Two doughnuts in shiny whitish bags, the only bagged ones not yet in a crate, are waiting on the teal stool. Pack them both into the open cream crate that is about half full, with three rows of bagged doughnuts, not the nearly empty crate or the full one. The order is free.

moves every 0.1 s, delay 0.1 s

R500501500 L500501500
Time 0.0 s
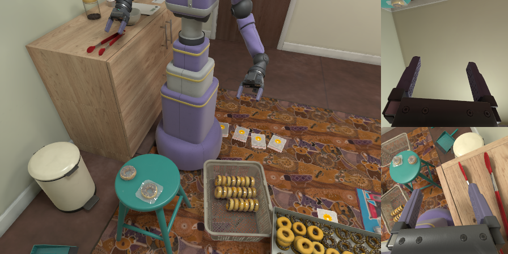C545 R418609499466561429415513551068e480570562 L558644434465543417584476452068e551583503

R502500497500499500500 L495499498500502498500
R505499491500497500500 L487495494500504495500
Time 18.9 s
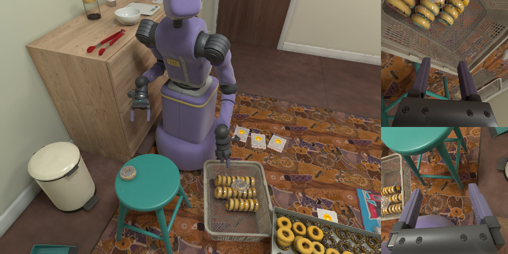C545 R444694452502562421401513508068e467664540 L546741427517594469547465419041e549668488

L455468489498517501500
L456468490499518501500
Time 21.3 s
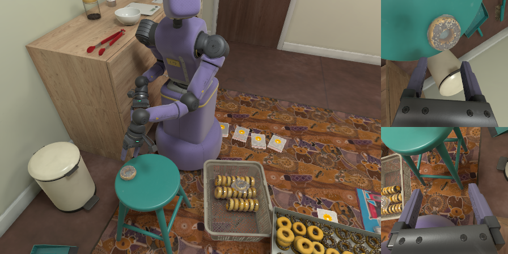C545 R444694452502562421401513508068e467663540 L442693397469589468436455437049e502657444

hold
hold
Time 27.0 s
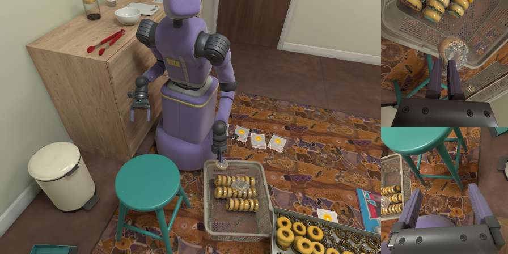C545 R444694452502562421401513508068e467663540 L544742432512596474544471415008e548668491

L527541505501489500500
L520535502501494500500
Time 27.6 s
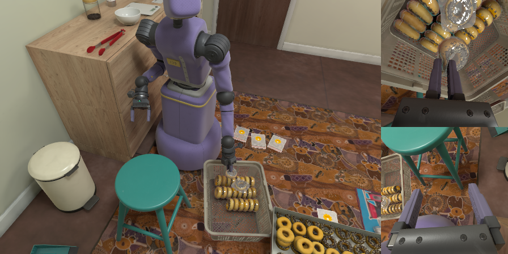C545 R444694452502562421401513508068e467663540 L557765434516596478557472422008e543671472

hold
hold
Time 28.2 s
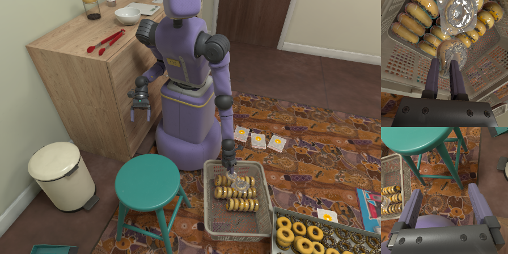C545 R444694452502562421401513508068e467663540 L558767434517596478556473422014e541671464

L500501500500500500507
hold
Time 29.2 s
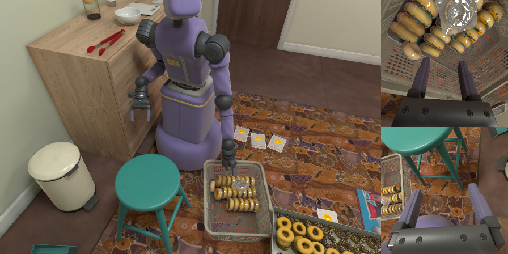C545 R444694452502562421401513508068e467663540 L558767434517596478556472422040e541671464

hold
hold
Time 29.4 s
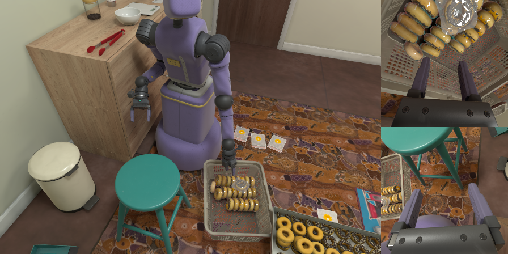C545 R444694452502562421401513508068e467663540 L558767434517596478556472422040e541671464

hold
L499493502500500500503
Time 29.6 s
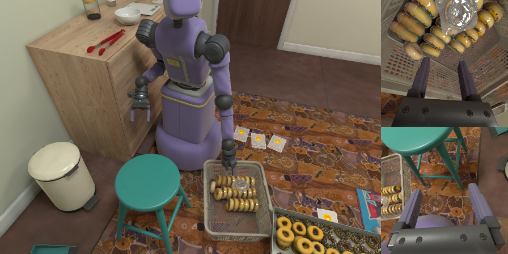C545 R444694452502562421401513508068e467663540 L558767434517596478556472422040e541671464

L498483504500500500506e519500544
L497472506
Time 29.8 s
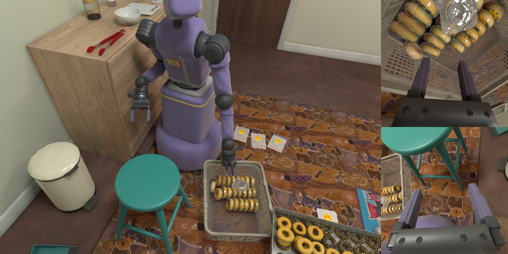C545 R444694452502562421401513508068e467663540 L558766434517596478556472422040e542671469

L496465506500500500504
L497460504
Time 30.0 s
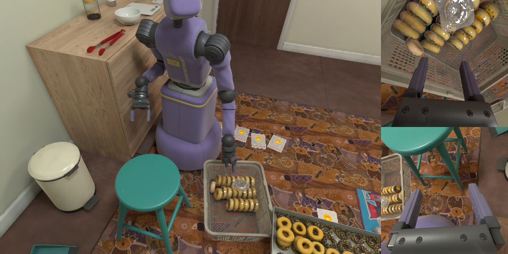C545 R444694452502562421401513508068e467663540 L557760435517596478556472422046e547670479

L499458502500500500504
L501459499e518487520
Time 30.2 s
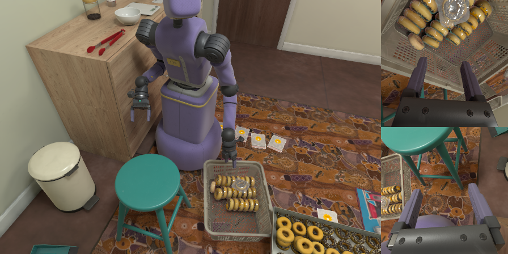C545 R444694452502562421401513508068e467663540 L557751436517596478556472422049e550668487

L502462496
L503470495
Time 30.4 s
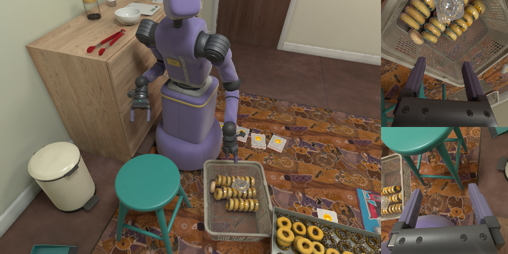C545 R444694452502562421401513508068e467664540 L557741436517596478556472422053e553665492

L504479495
L503489497
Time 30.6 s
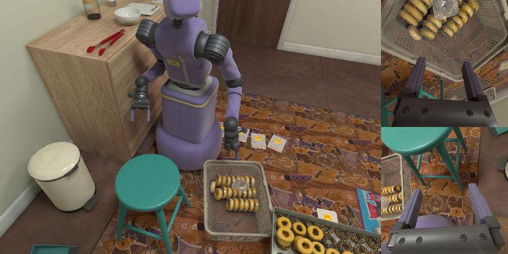C545 R444694452502562421401513508068e467664540 L557734435517596478556472422053e556663494

hold
hold
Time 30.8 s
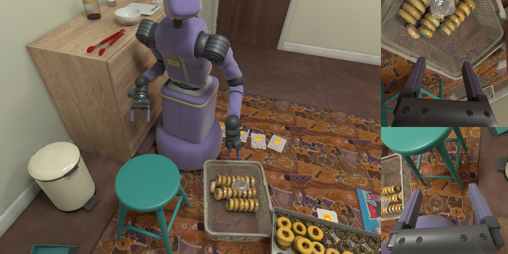C545 R444694452502562421401513508068e467664540 L558731434517596478556472422053e557662495

hold
hold
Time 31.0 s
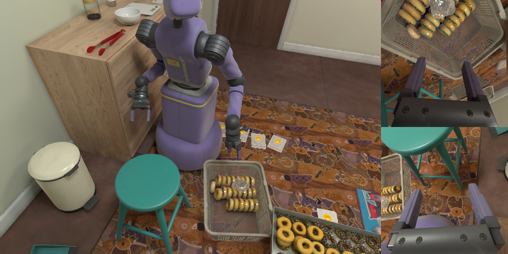C545 R444694452502562421401513508068e467664540 L558731434517596478556472422053e557662495

hold
hold
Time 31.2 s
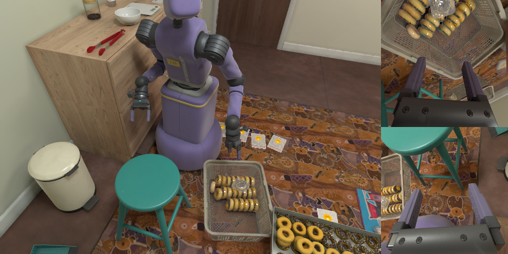C545 R444694452502562421401513508068e467664540 L558731434517596478556472422053e557662495

hold
hold
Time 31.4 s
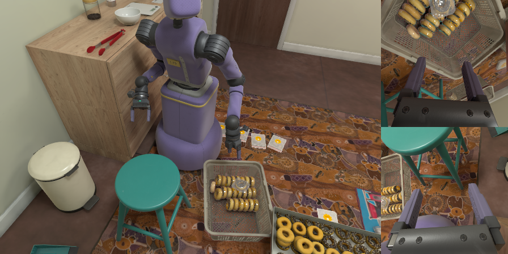C545 R444694452502562421401513508068e467664540 L558731434517596478556472422053e557662495

hold
hold
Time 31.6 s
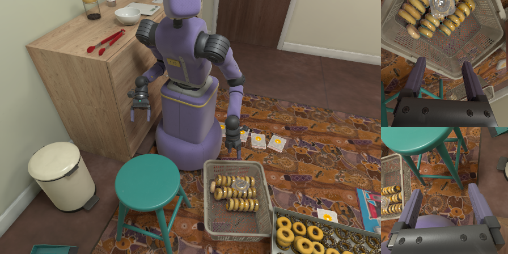C545 R444694452502562421401513508068e467664540 L558731434517596478556472422053e557662495

hold
hold
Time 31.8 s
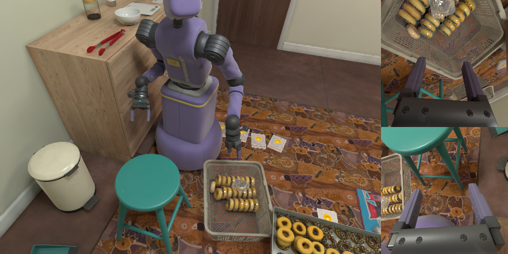C545 R444694452502562421401513508068e467664540 L558731434517596478556472422053e557662495

hold
hold
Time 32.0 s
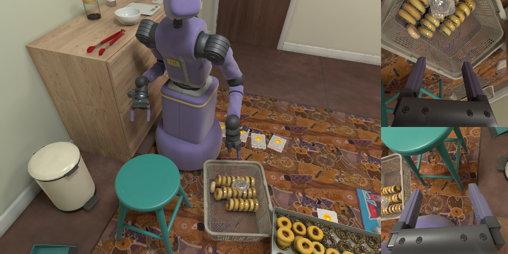C545 R444694452502562421401513508068e467664540 L558731434517596478556472422053e557662495

hold
hold
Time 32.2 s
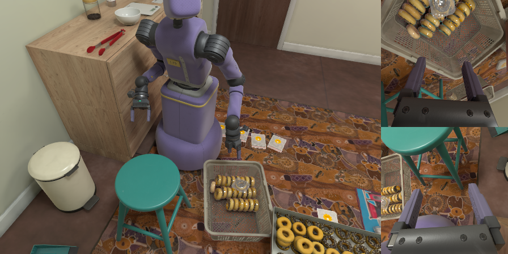C545 R444694452502562421401513508068e467664540 L558731434517596478556472422053e557662495

done
